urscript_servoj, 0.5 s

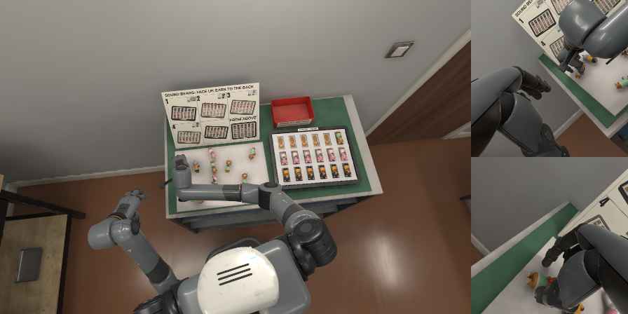R joints 39 8 -63 75 3 -73 76, 585 76 927, 0 0 -100, 100 -7 0, 16, tips 17 23 123, 25 69 125, 6 43 75, -13 40 67. L joints -2 2 6 144 22 -109 -19, 420 250 1111, 0 -1 -100, -89 45 0, 96, tips 17 13 122, 29 -106 123, 6 -107 125, -18 -107 121. Torso joints 812. Base. Camera 129 -19 2093, 33 -13 -93, -39 -92 -1
servoj([0.6878, 0.1410, -1.0911, 1.3027, 0.0483, -1.2779, 1.3228]) # right
rq_move(212) # right
set_thumb([0.017, 0.023, 0.123]) # right
set_index([0.025, 0.069, 0.125]) # right
set_middle([0.006, 0.043, 0.075]) # right
set_ring([-0.013, 0.040, 0.067]) # right
servoj([-0.0271, 0.0265, 0.1056, 2.5114, 0.3845, -1.8958, -0.3297]) # left
rq_move(0) # left
set_thumb([0.017, 0.013, 0.122]) # left
set_index([0.029, -0.106, 0.123]) # left
set_middle([0.006, -0.107, 0.125]) # left
set_ring([-0.018, -0.107, 0.121]) # left
set_torso([0.812])
set_base([0.000, 0.000, 0.0000])

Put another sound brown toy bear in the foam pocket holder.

servoj([0.6769, 0.1298, -1.1042, 1.2583, 0.0308, -1.2350, 1.3390]) # right
rq_move(238) # right
set_thumb([0.017, 0.029, 0.123]) # right
set_index([0.025, 0.061, 0.125]) # right
set_base([0.000, 0.000, 0.0003])
